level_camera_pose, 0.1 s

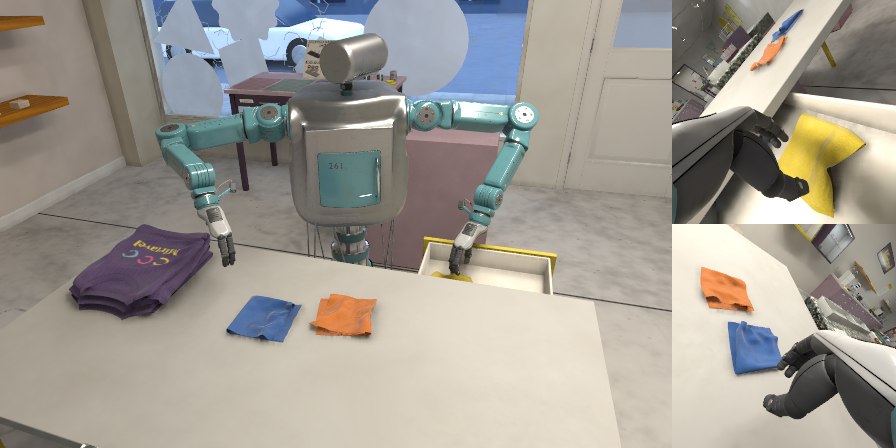R -320 682 1090, 0 100 0, 44 0 -90, 40, tips 15 19 124, 22 74 125, 4 74 125. L 351 836 1241, -2 100 -2, 65 3 76, 61, tips 15 -9 125, 21 -85 126, 4 -85 125. Base. Camera 1618, -2 48 88, 100 4 0
R420670522500600500544500410040t500500500i500500500m500500500 L588709560498600498565503576061t500500500i500500500m500500500 B500500500

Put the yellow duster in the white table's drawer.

Rm500499500 L587710561499600498576502565063t500501500
